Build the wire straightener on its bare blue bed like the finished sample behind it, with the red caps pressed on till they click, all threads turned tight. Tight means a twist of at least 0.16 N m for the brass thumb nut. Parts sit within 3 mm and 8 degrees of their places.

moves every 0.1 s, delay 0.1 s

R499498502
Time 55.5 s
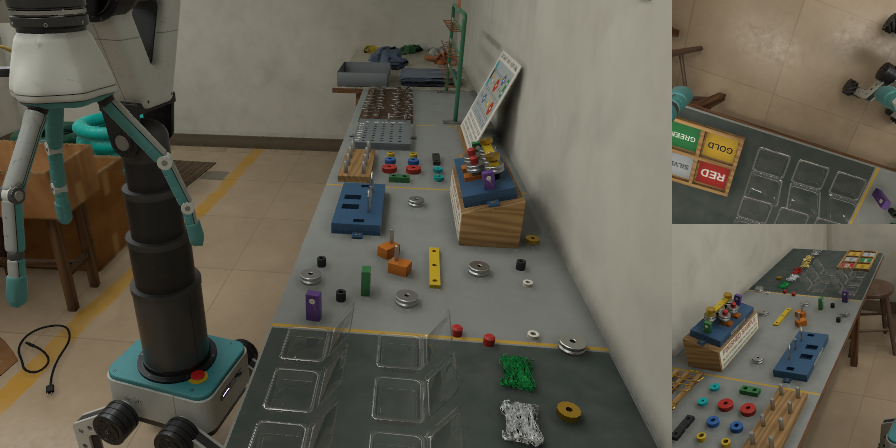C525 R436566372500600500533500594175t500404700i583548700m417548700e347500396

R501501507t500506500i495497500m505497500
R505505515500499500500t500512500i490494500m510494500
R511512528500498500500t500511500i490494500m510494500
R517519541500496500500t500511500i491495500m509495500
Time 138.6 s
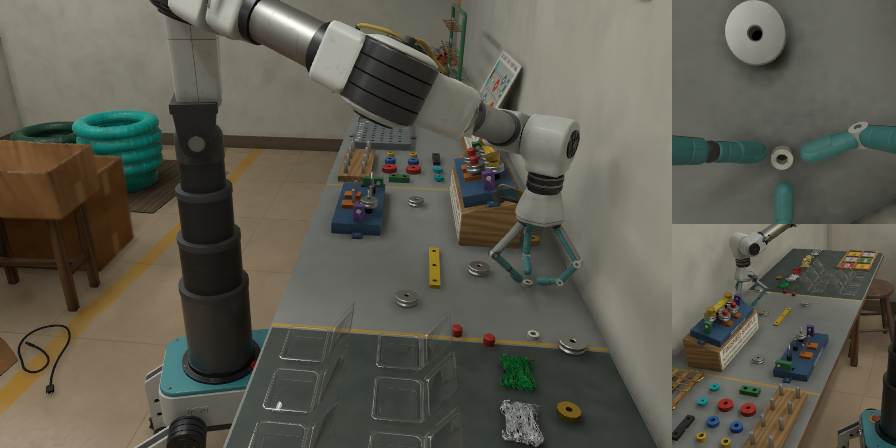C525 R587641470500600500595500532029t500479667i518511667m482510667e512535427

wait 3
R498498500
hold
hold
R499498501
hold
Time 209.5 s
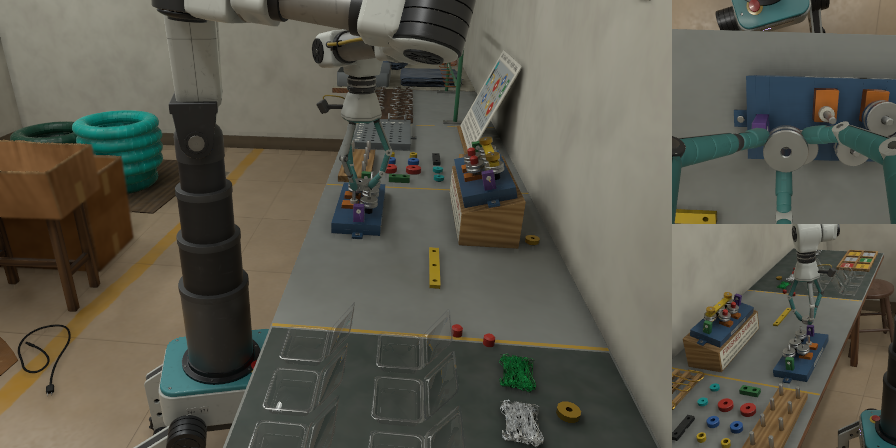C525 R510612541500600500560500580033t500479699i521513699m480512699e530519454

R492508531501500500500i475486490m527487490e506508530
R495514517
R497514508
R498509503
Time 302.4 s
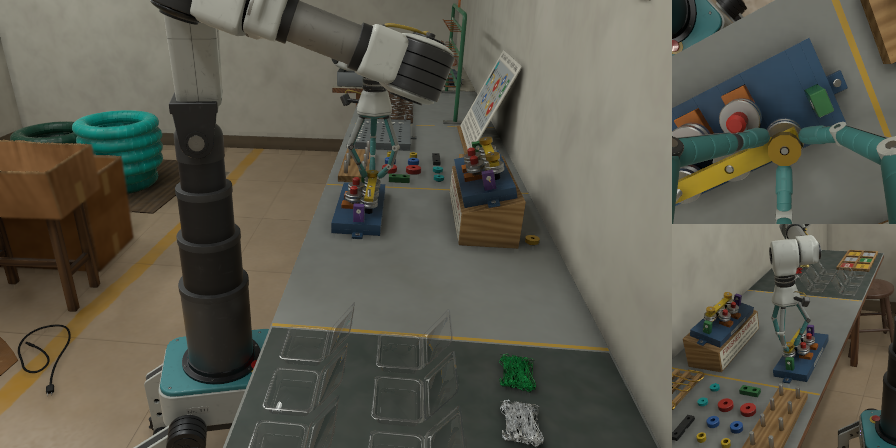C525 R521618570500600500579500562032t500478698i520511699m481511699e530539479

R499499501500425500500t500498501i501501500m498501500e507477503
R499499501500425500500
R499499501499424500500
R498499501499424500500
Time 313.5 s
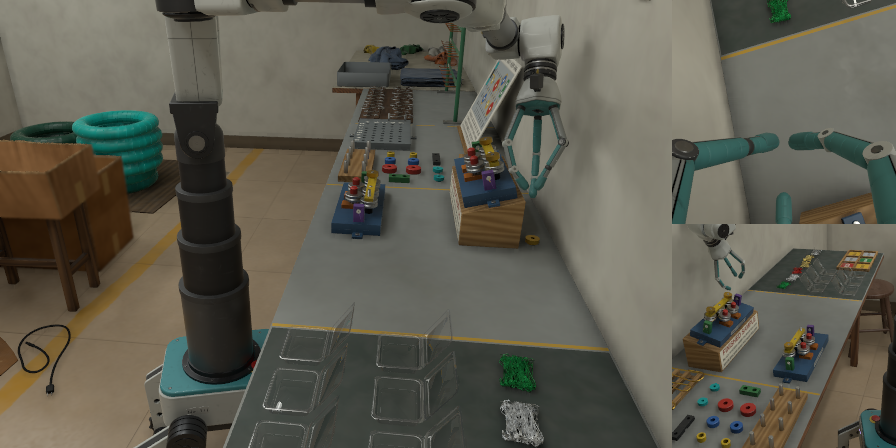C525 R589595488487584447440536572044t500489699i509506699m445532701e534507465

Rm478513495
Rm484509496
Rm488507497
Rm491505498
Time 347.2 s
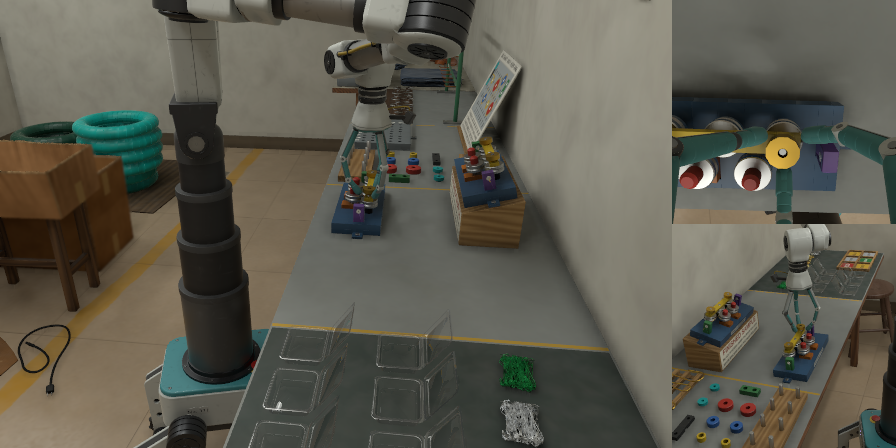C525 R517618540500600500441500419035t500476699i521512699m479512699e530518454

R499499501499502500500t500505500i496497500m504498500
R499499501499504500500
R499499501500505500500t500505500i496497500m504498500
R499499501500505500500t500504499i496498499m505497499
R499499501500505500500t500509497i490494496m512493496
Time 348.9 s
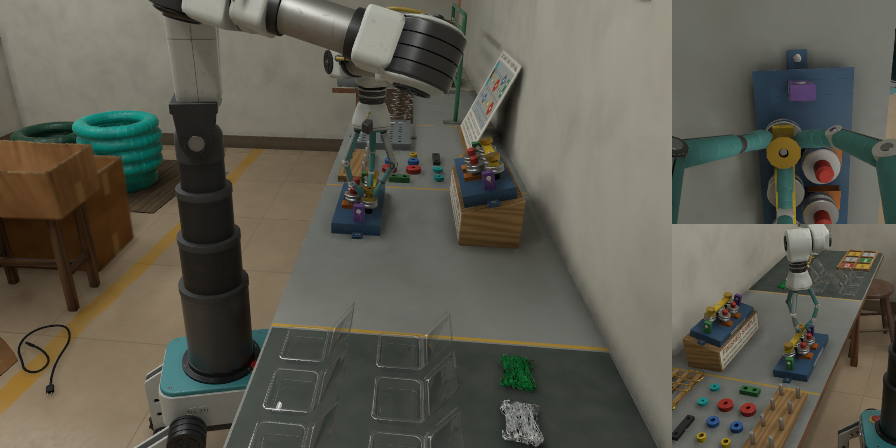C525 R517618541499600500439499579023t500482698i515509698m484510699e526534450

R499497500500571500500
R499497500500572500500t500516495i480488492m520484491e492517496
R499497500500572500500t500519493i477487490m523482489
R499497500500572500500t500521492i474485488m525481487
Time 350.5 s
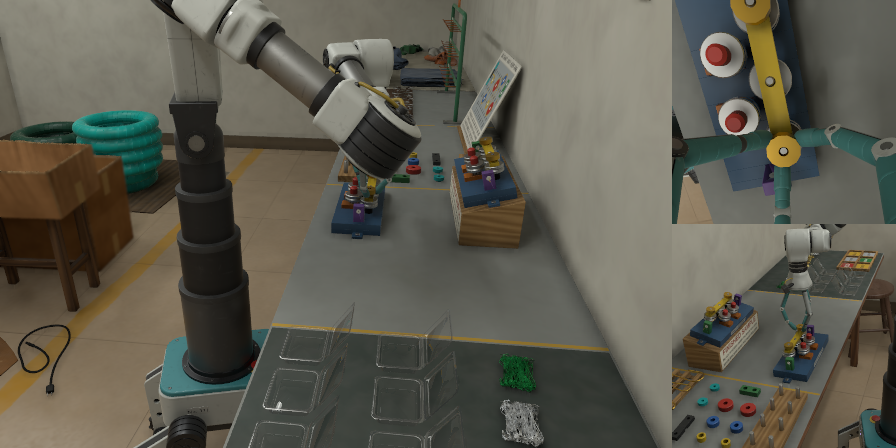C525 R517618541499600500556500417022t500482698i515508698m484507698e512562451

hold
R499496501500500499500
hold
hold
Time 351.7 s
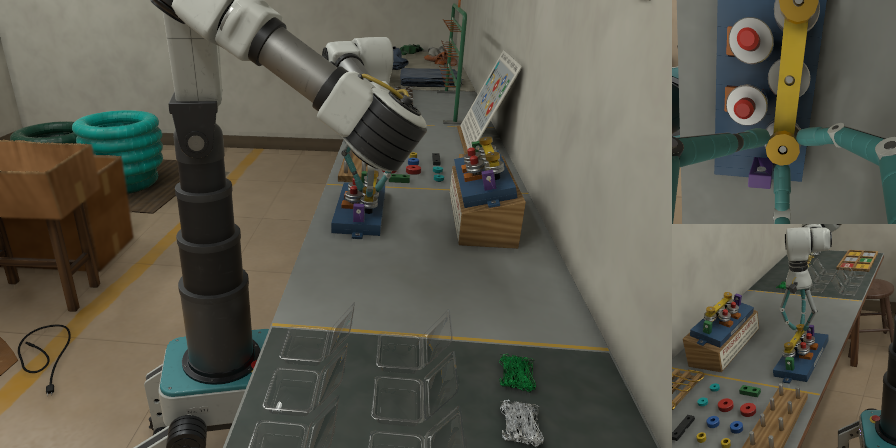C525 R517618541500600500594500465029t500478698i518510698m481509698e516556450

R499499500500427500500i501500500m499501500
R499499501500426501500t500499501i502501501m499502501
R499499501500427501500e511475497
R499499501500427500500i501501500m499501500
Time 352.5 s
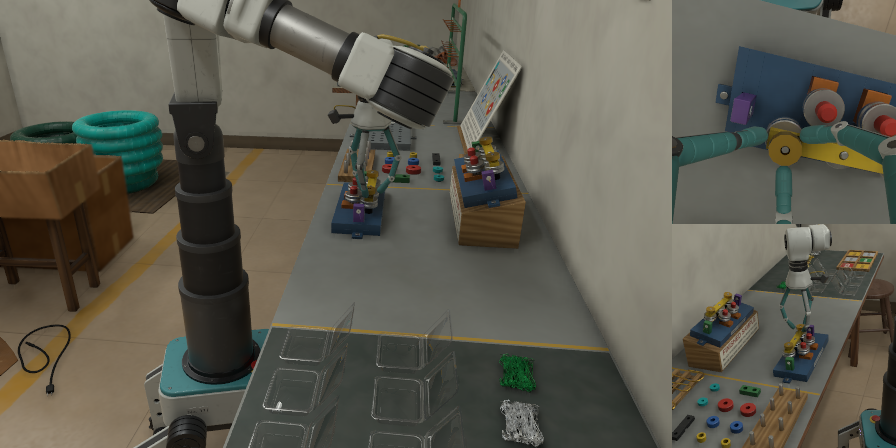C525 R517618541500600500522500598035t500476699i521512699m479512699e523540449

R499499501500427500500
R499499501500427500500
R499499501500426500500
R499499501500426499500e507477503
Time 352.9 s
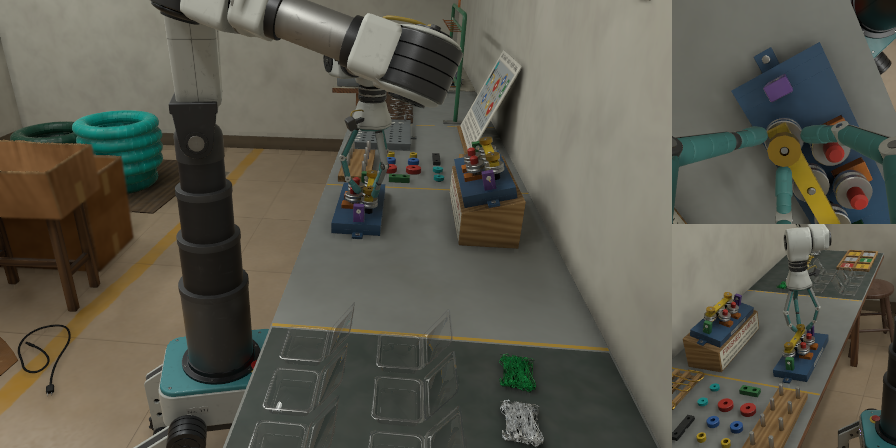C525 R517618541500600500441500581035t500476699i521512699m479512699e526533450

R498499501500427500500
R498499500500427500500
R499499500499427500500
R499499500499427500500
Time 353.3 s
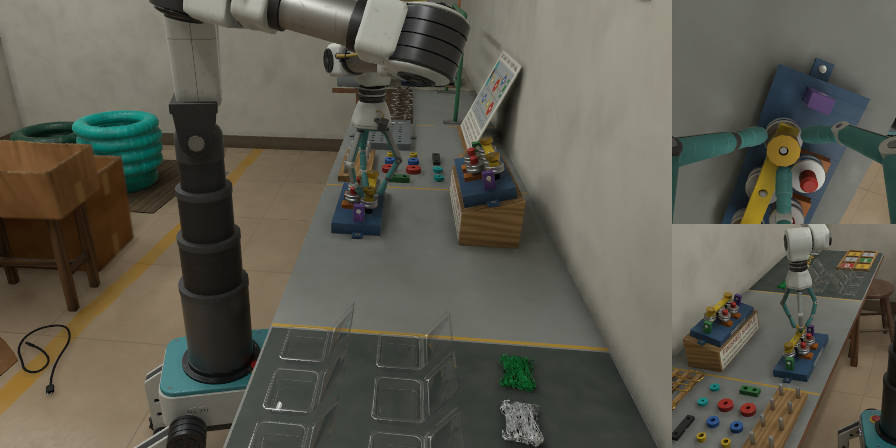C525 R517618541499600500400499509035t500476699i521512699m479512699e529525452

R500499501500427500500
R499499501500427500500e505477504
R499499501500430500500
R499498501500450499500
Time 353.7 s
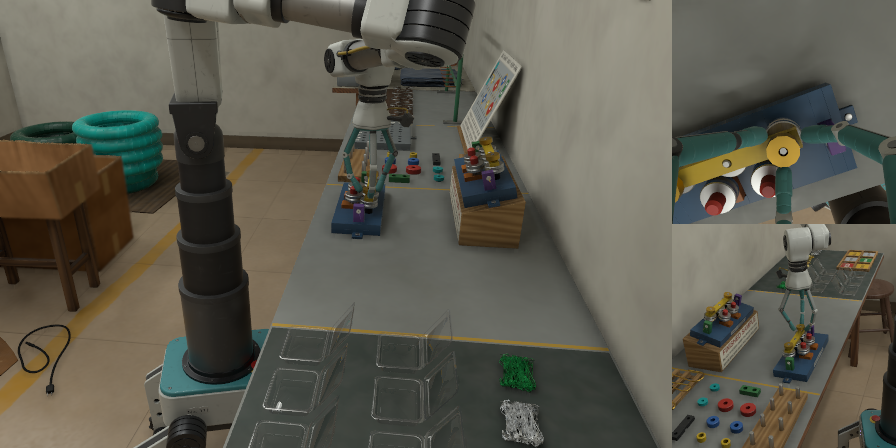C525 R517618541500600500427500432035t500476699i521512699m479512699e531518454

R499499501500473500500
hold
R499499500500498500500
hold
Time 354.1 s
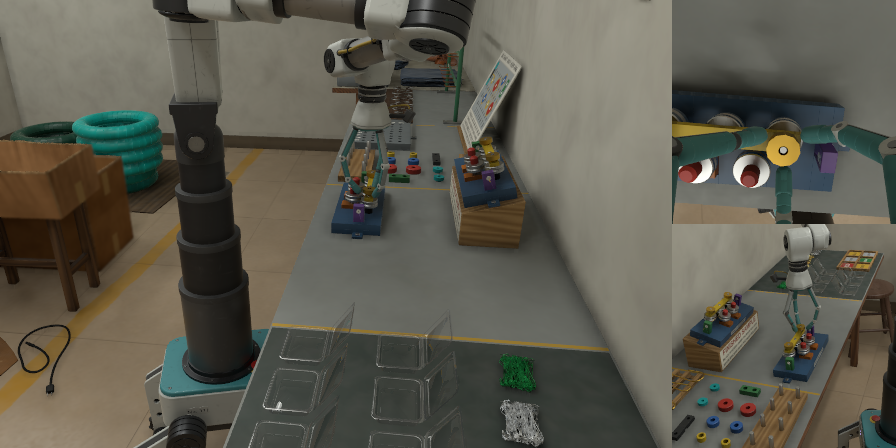C525 R517618541500600500445500416035t500476699i521512699m479512699e531516455

hold
R499499501500502500500t500504500i496498500m504498500
R499499501500504500500
R499499501500505500500t500504500i496498500
R499499501500505500500i497499499m502499499
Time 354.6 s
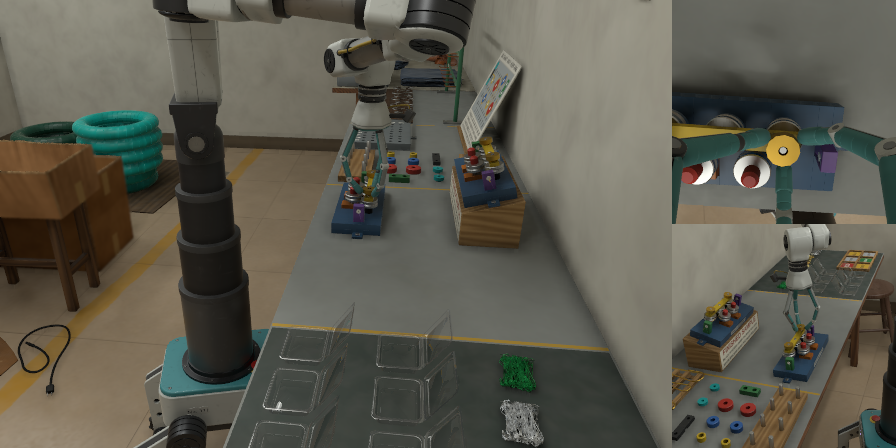C525 R517618541500600500443500418027t500480699i517510699m483510699e531517455

R499499501500505500500t500511497i487493496m513492496
R499499501500509500500t500518493i477487491m523487491
R499499501500527500500t500519493i476486490m524486490
R498499501500548500500t500517494i477488491m522486491
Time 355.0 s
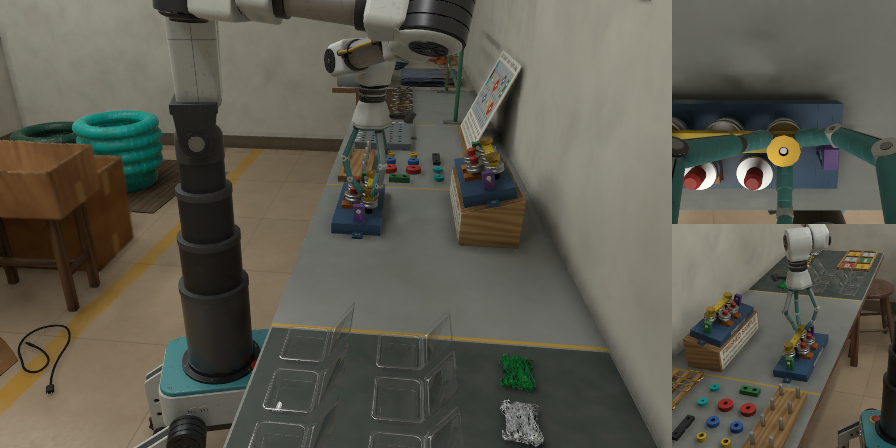C525 R517618541500600500433500426022t500483698i516508699m485510699e531518454

R498499500500564500500i477489491m522485491
R499499500500571500500i476490491m521484491
R499499500500573500500t500516495
R499499501500574500500
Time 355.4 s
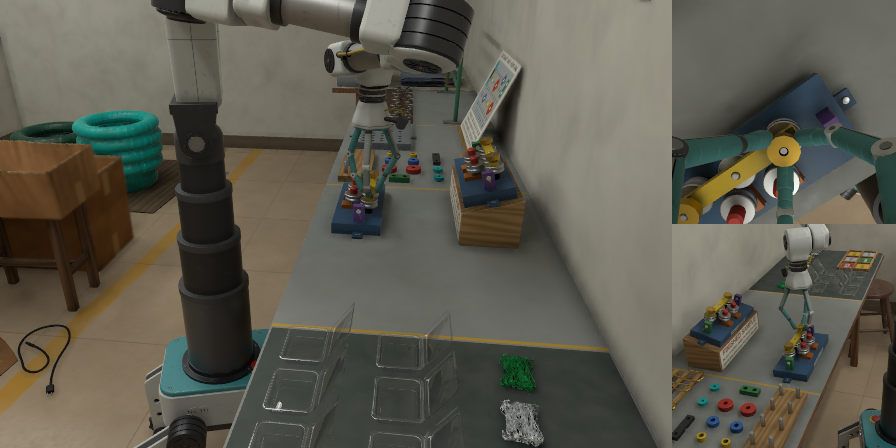C525 R517618541499600500400499493022t500483698i516508699m485510699e529525452

R499499501500573500500t500515495i477490491m521485491e494517494
R499499501500573500500t500512496i482493493m517488493
R499499501500573500500
R499499501500574500500
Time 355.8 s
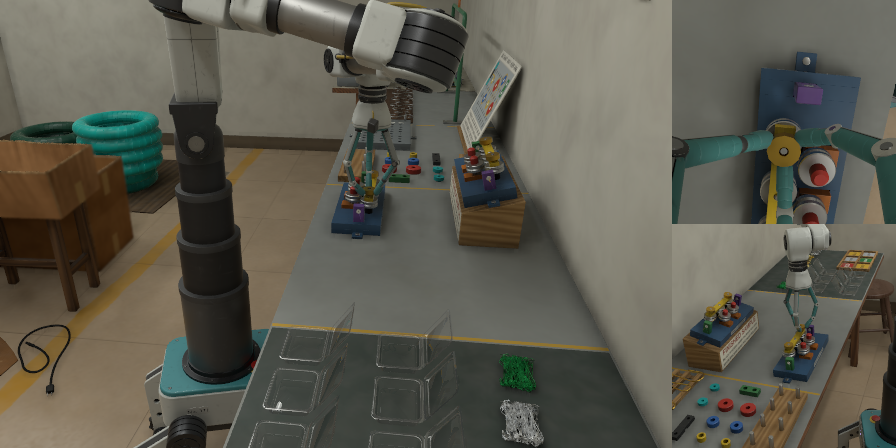C525 R517618541499600500429499570023t500483698i515509699m484510699e527531451

R499499501500574500500t500513496i480492492m519486492
R500499501499574500500t500514496i479492492
R500499501499573500500
R500499501500573500500t500515495i477491491m521485491e491519496
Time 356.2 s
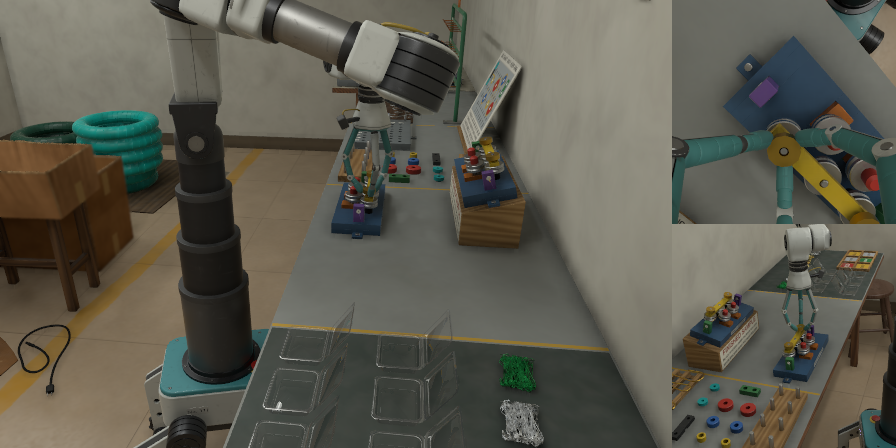C525 R517618541499600500507500600023t500483698i516509699m485510699e524539450

R500499500500573499500t500517494i475489490m523484490
R500499500500574499500t500519494i473488489m525483489
R500499500500574500500
R500499500500574500500i473489489e489521497
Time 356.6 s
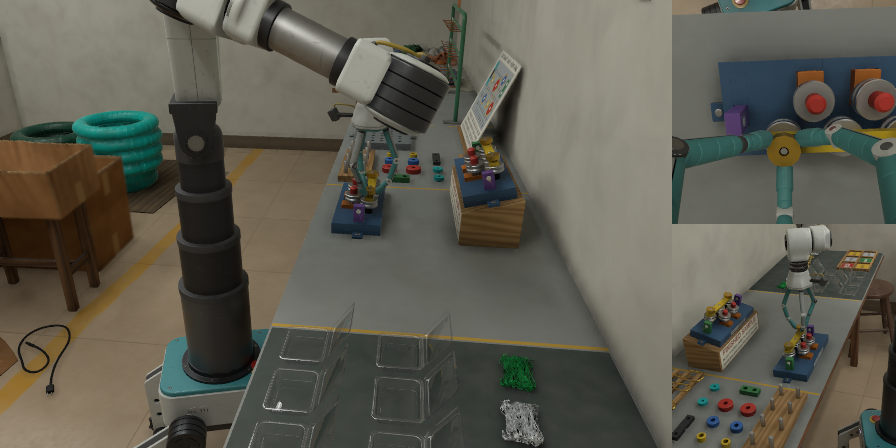C525 R517618541500600500579500561022t500483698i515508699m485510699e521546449

R500499500500573500500
R500499500500573500500t500518494i474490490m523483490
R499499500500573500500
R499499499500574500500e486523500
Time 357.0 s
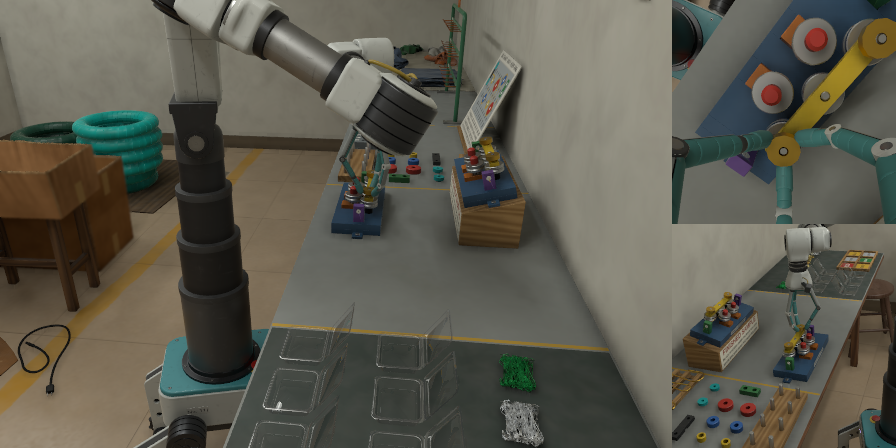C525 R517618541500600501598501481022t500483698i515508699m484509699e517554450

R499499499500574500500
R499499499500570500500
R499499500499550499500
Rt500517494i475491490m523485490
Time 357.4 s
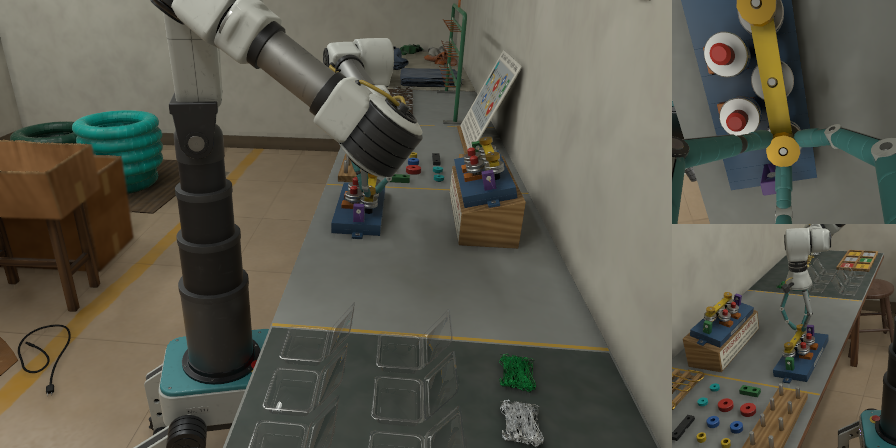C525 R517618541500600501555501417022t500482698i515508699m484509699e512562451

R498499500
R498499500500502500500
hold
Rt500519494i474491490m525484489
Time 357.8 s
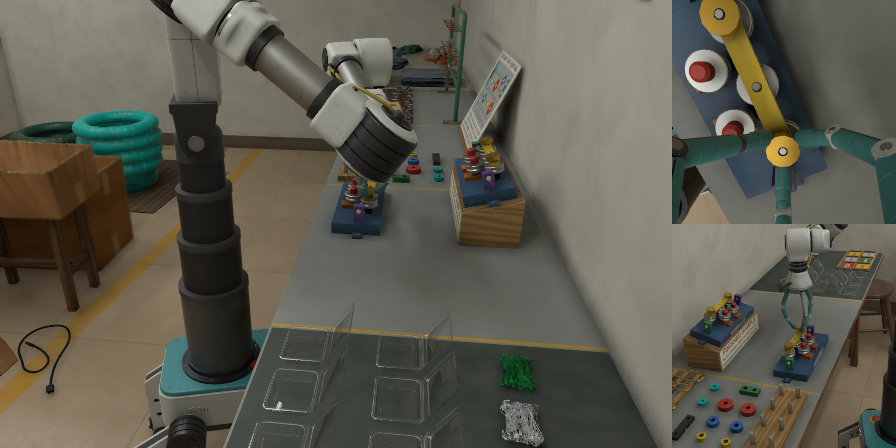C525 R517618541500600500548500412022t500482698i515508698m484509699e511563451

R498499500500498500500t500509497i487495495m513492495
R498499500500496500500t500499500i500499500m500500501
R498499500500483500500i501500500m499500500
R498499500500461500500t500499500i501501500m499501500e510483495
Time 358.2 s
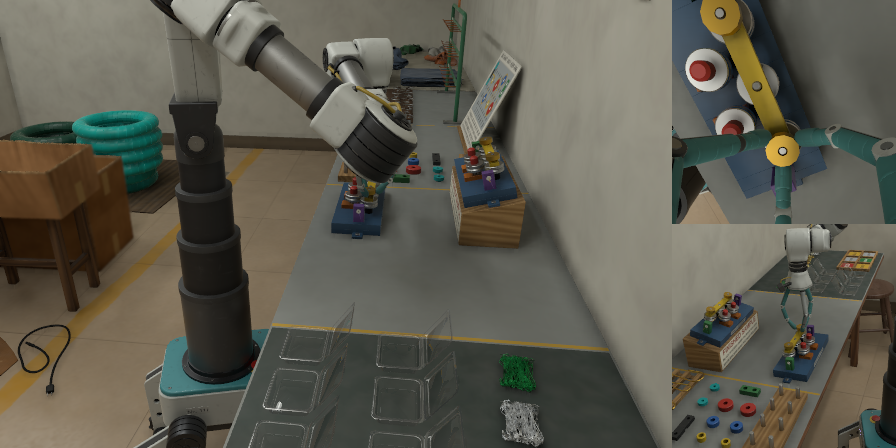C525 R517618541500600500552500415026t500480699i517509699m483509699e512562451

R498499500500441500500t500499500i501501500m499501500
R499499500500430500500t500498500i502501500m498502500
R499499501500427500500
R499499501500426500500t500500499e514473496
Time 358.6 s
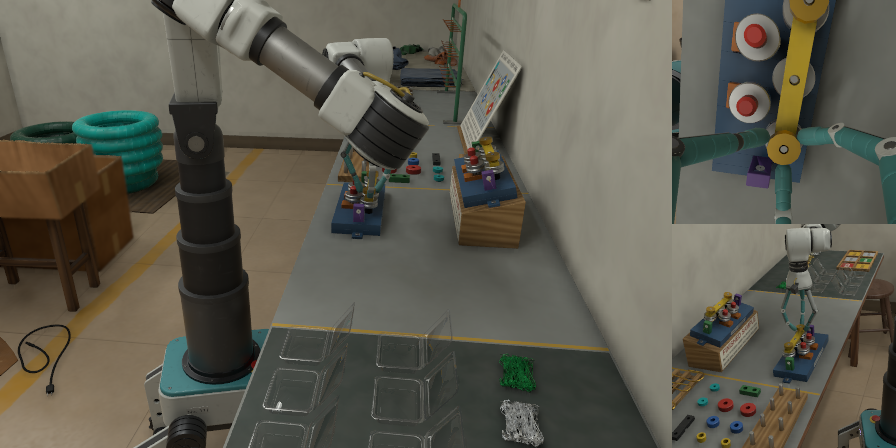C525 R517618540500600500596500471031t500478699i519511699m481511699e516555450

R499499501500425500500t500501500
R499499501499425500500t500499500i501501500m499501500
R499499501500426500500t500498501i502501500
R499499501500426500500m499501500
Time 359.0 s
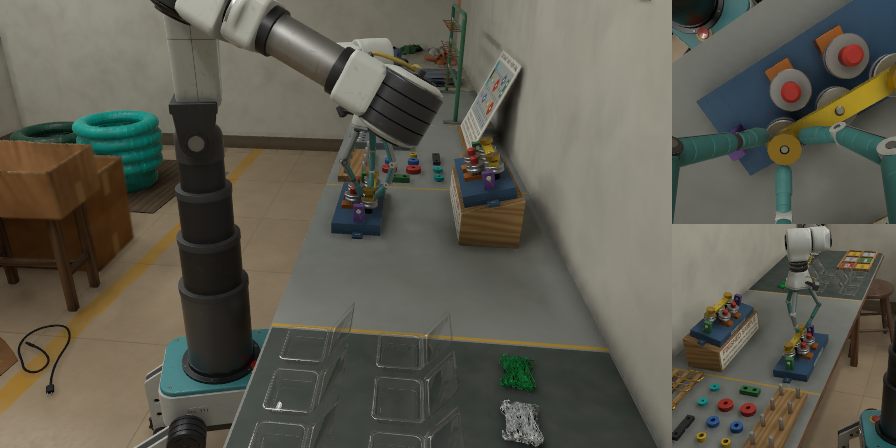C525 R517618541500600500584500554033t500477699i520511699m480512699e520547449

R499499501500426500500i501501500e510475499
R499499501499425500500t500499500
R499499501499425500500
R499499501499426500500
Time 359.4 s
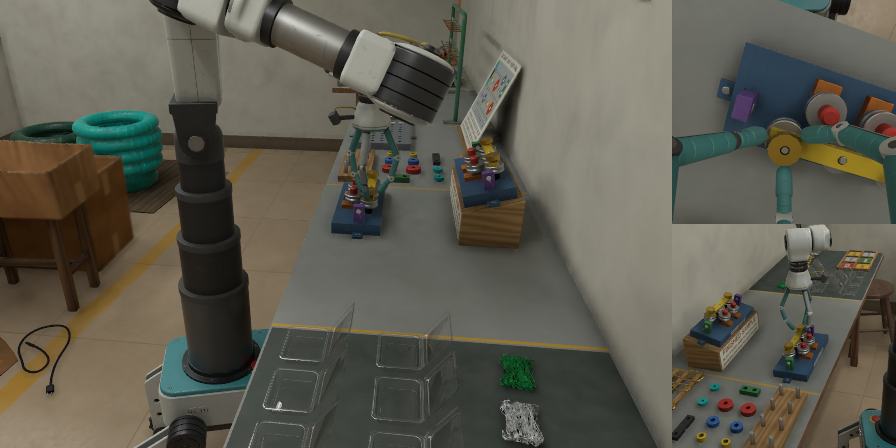C525 R517618541500600500513500599035t500476699i521512699m479512699e524539450

R499499501500426500500
R499498500500426500500e507477501
R498499501500426500500
R499499501500426500500
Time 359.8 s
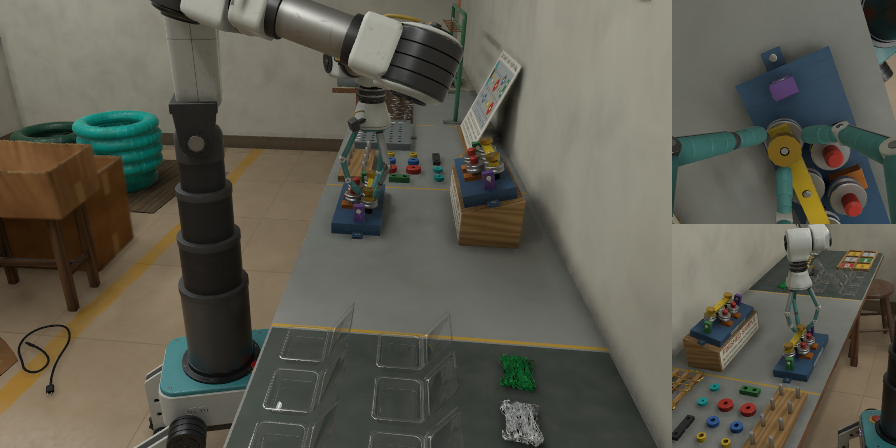C525 R517618541500600500434500575035t500475699i521512699m479512699e527532451

R499499501500425500500
R500499501500425500500
R499499500500425500500e506476504
R499499500499426500500
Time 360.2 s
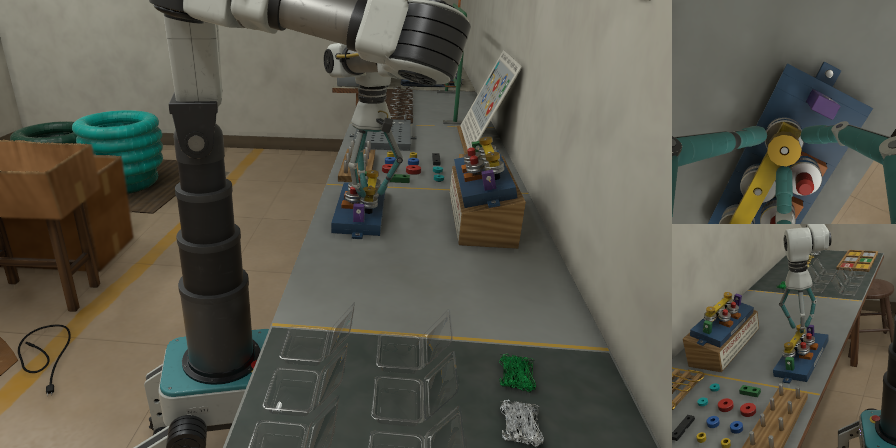C525 R517618541499600500400499498035t500475699i521512699m479512699e529525452

R499498500500426499500
R499499501500426500500
R499499501500438500500
R499499501500461500500
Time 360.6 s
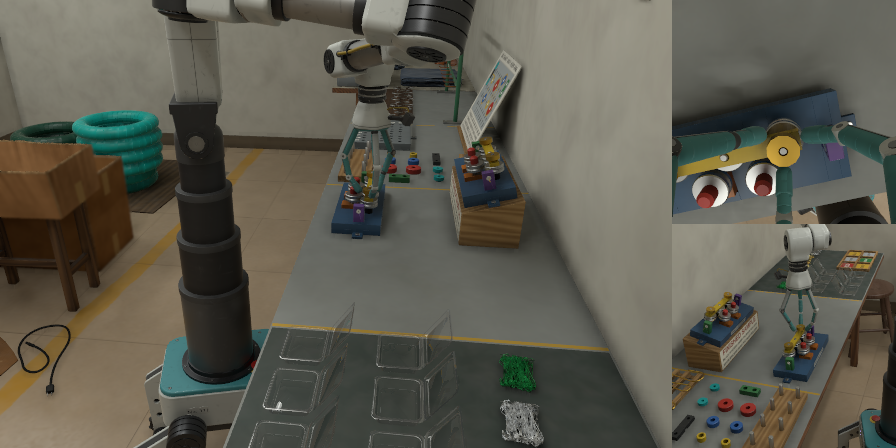C525 R517618541500600500435500424035t500475699i521512699m479512699e531518455

hold
hold
hold
hold
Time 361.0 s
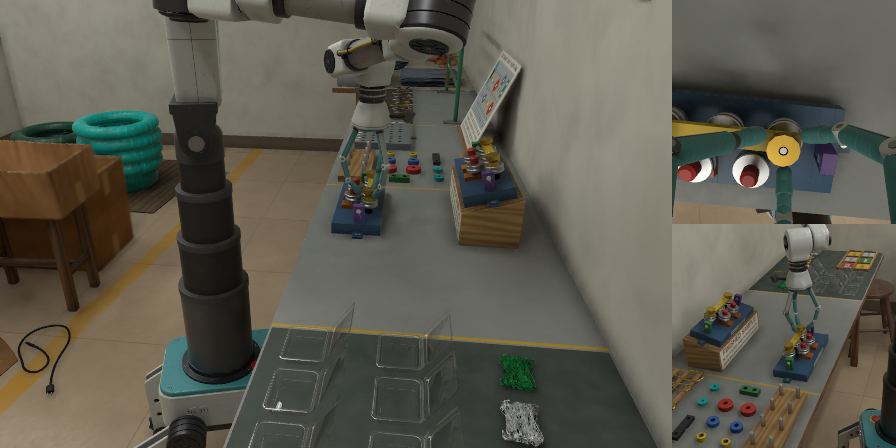C525 R517618541500600500447500415035t500475699i521512699m479512699e531517455

R499499501500502500500t500502500i498499500m502499500
R499499501500504500500t500504500i497498500m504498500
R499499501499505500500t500504500i497498500
R499499501499505500500t500504500i497498500m503498500
R499499501500505500500t500502499m503498499
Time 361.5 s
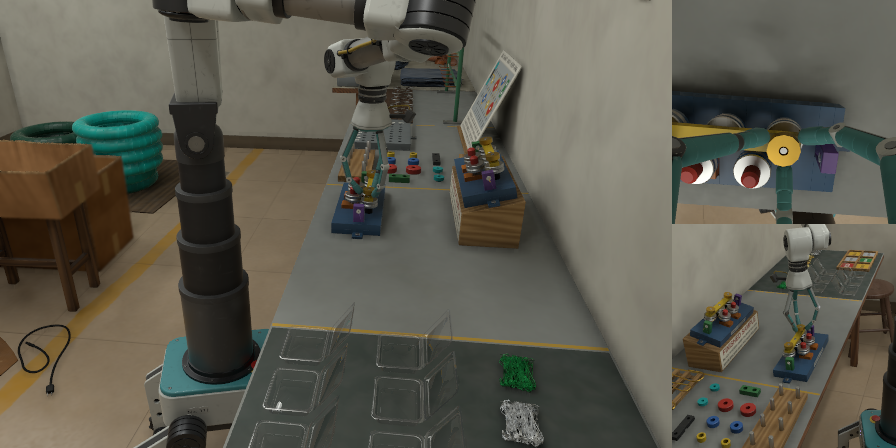C525 R517618541500600500443500418028t500480699i518510699m482511699e531517455

R499500501500509499500t500508497i490494496m511493496
R499500500500527499500t500512496i484491494m518489493
R499499500500548500500t500514496i482490493m520488492
R499499500500565500500m519488493
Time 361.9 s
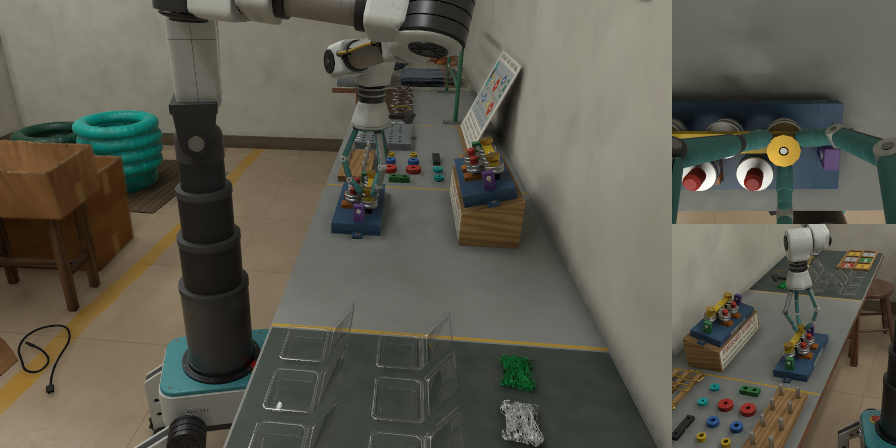C525 R517618541500600500429500429024t500482698i516508698m484510699e530519454

R499499500500572500500m518488493e495517492
R499499501500574500500m518487493
R499499501500574500500
R499499501500574500500
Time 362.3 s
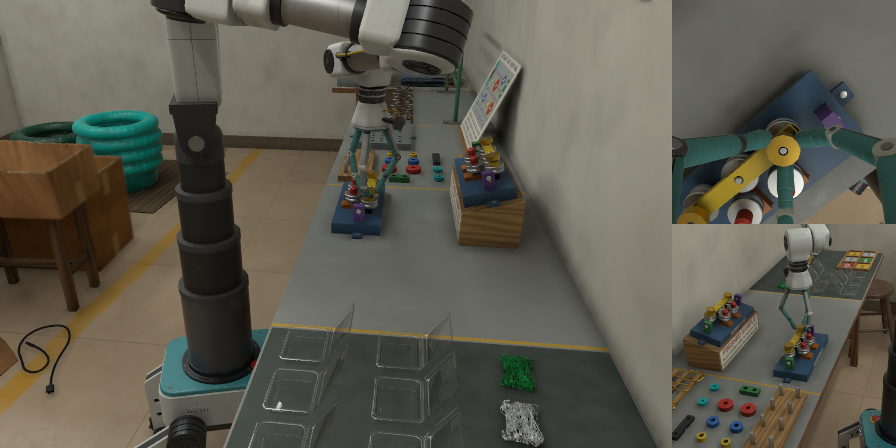C525 R517618541500600500400500503023t500482698i515509698m485510699e529526452

R499499500500573500500
R499499500500573500500
R499499500500574500500m517486493
R499499500500574500500i482490493m519485492e492519495
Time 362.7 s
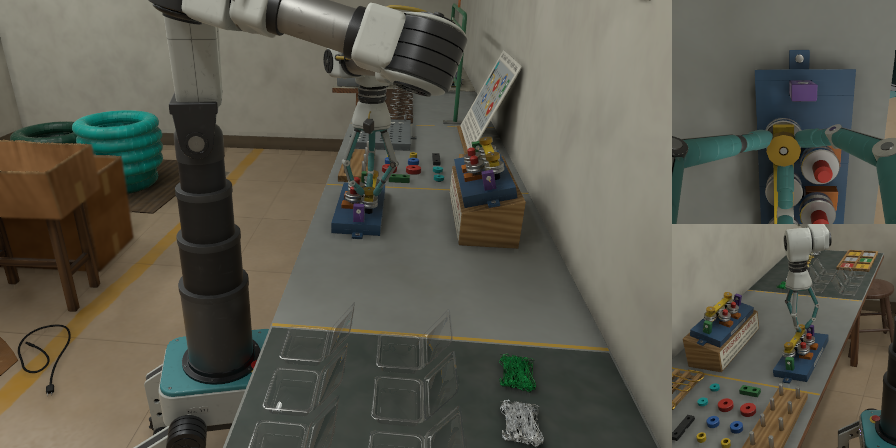C525 R517618541499600500436499577023t500482698i515509698m484511699e526533450

R499499500500574500500i483490494m517486493
R499499500500574500500t500515495i480489492m520484491
R499499500500574500500t500517494i477487490m523483489
R499499500500574500500t500519493i474485489m526482488e490521497
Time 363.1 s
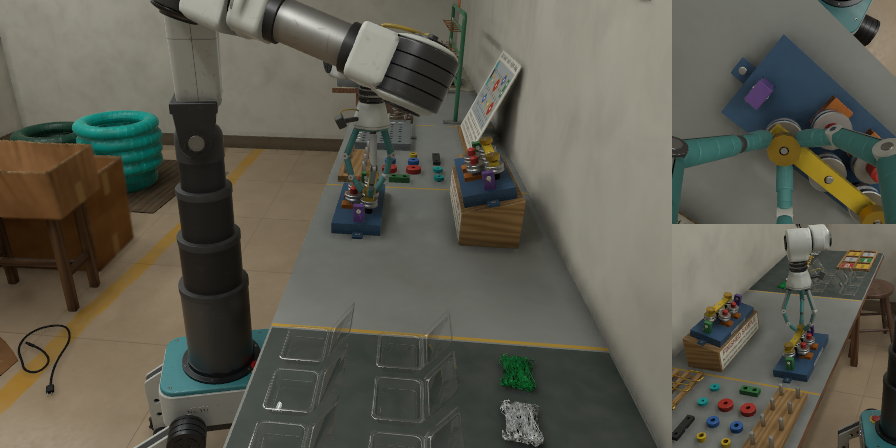C525 R517618541500600501517500599023t500482698i515509698m484509699e523540449

R499499501500574500500i474485488m527483488
R499499501500574500500t500516495i476487490m524485490
R499499501500573500500t500514495i479489491m521487491
R499499501500573500500t500512496i482491493m517489493e489521499
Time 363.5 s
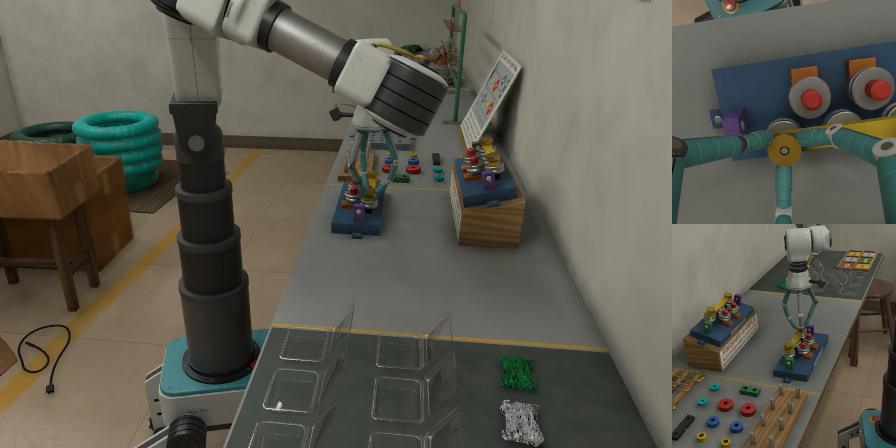C525 R517618541500600500586500552023t500483698i516509698m484509699e520548449

R499499501500573500500
R499499501500574500500
R499499501500574500500
R499499501500574500500e485524502
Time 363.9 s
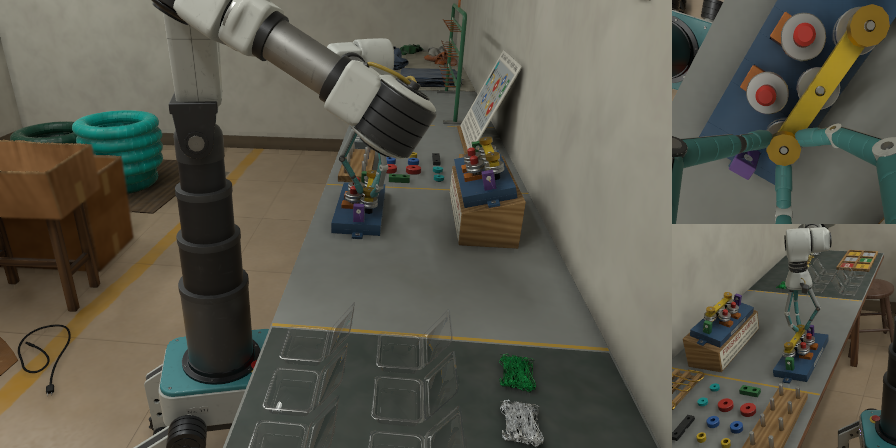C525 R517618541500600500595500470023t500482698i516508698m484509699e515556450

R499499501500570499500
R499499501500550499500
R499499501500527499500
hold
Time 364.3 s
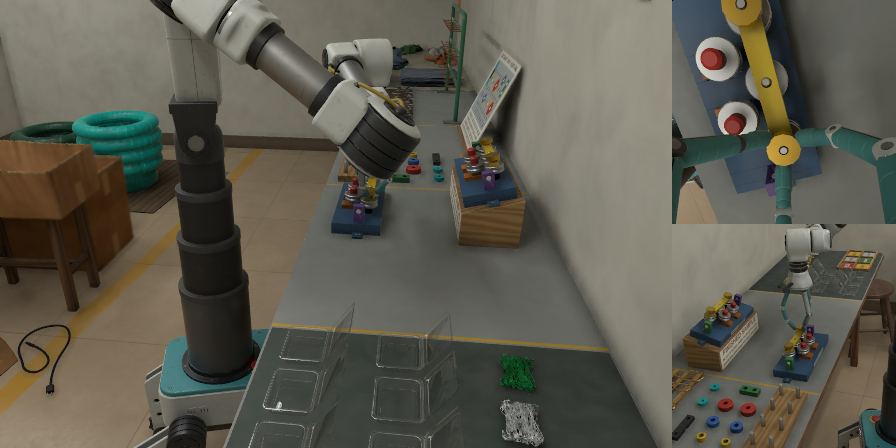C525 R517618541500600500551500414023t500482698i516508698m484509699e511563451

hold
hold
R499499501500498500500t500510497i486493495m514492495
R499499501500493500500t500503499i495498498m505497498
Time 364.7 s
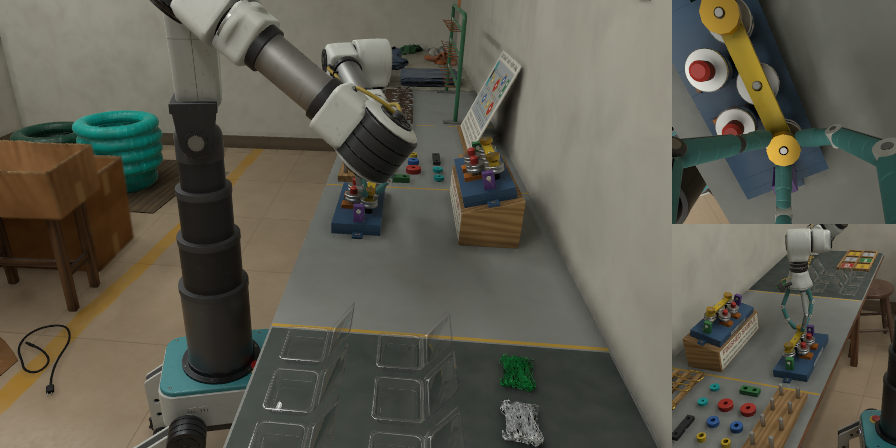C525 R517618541500600500548500412023t500482698i516508698m484509699e511563451

R499499501500473500500t500499500i501500500m499500500
R499499500499451500500t500499500i501500500m499500500e512480494
R499499500499433500500t500498500i502500500m499501500
R499499501499426500500
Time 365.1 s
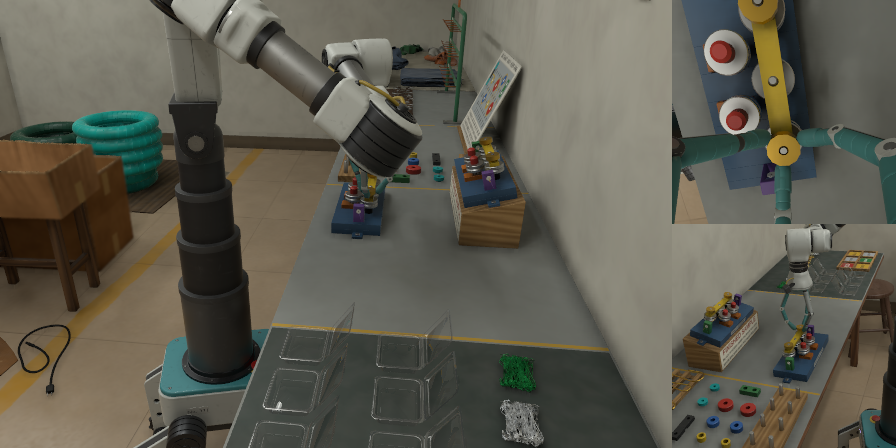C525 R517618541501600500582500442028t500479698i517510699m482510699e514558450

R499499501500425500500i501500500
R499499500500425500500m499501500e513473495
R499499500500425500500t500499500i502501500m498501500
R499499500499424500500
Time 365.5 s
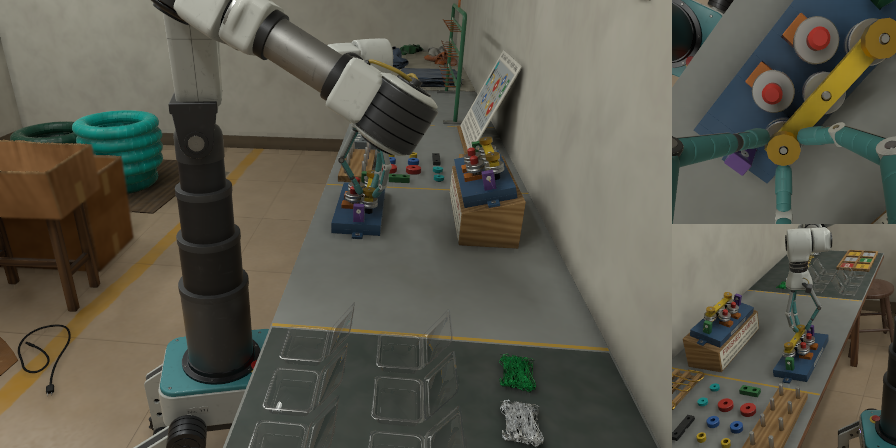C525 R517618541501600500597499525031t500478698i519510699m481511699e519549449

R499499501499424500500i501501500
R499499501499424501500t500499501i501501501
R499499501499425501500t500498501m499501500e511474499
R499499501500425500500
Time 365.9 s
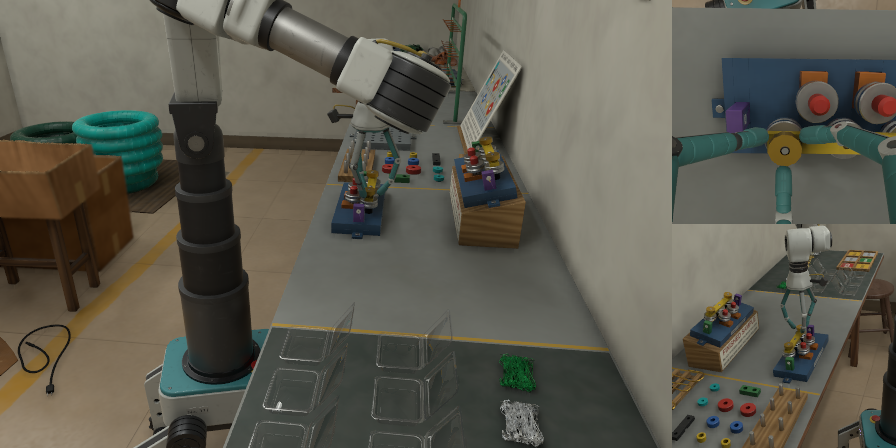C525 R517618541500600500542500591034t500477699i521512699m479512699e523542450

R499499501500424500500
R499499501500424500500i500501500
R499499501499424500500
R499499501499425500500
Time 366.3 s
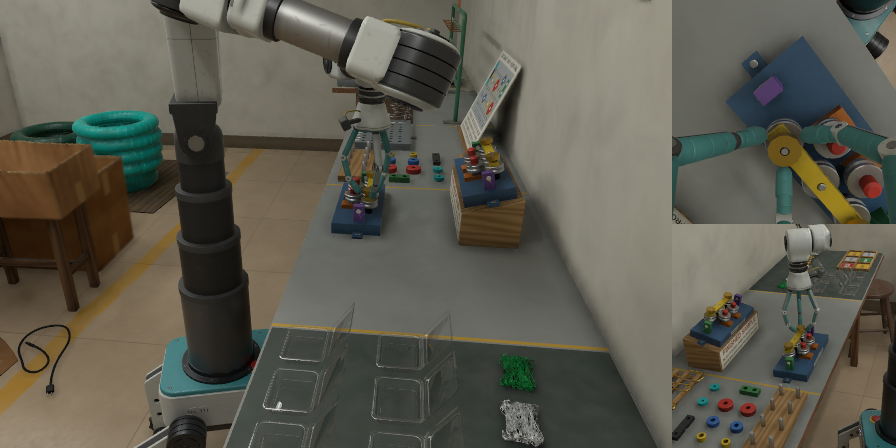C525 R517618541500600500457500590035t500476699i520512700m479512699e526534450

R499499501500425500500e507476503
R499499500500424500500
R499498501500424500500
R498499501500424500500
